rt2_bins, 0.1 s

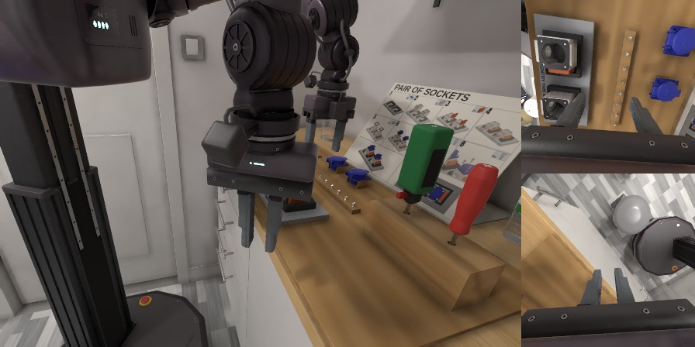R 467 -223 116, 1 0 -100, -100 5 -1, 19. L 545 145 126, -1 0 -100, 85 53 -1, 66. Base. Camera 512 -476 317, -17 90 -41, 98 21 5

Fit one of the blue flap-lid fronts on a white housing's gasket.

0 128 128 128 128 128 128 212 133 139 125 128 128 98 103 128 128 128
